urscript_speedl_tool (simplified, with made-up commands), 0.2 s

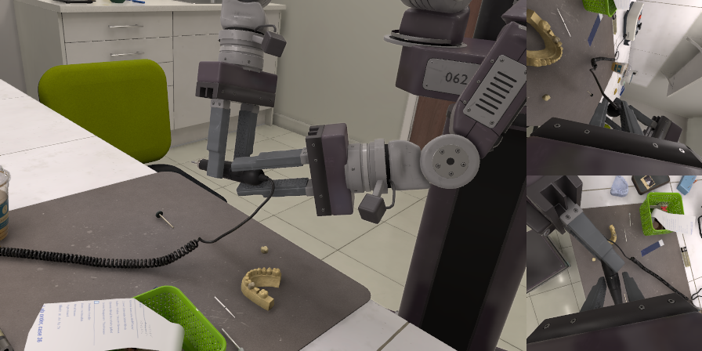R -32 268 600, -6 95 -30, -71 -25 -66, 36. L -7 264 569, -94 25 22, -25 -97 2, 26. Camera 393, 3 42 91, 100 -7 0

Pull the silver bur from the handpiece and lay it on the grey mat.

right: speedl(in_tool([-0.121, 0.003, -0.010, 0.18, 0.02, 0.01]), a=5)
right: rq_move(171)
left: speedl(in_tool([0.000, 0.000, 0.000, 0.00, 0.00, 0.00]), a=5)
left: rq_move(255)
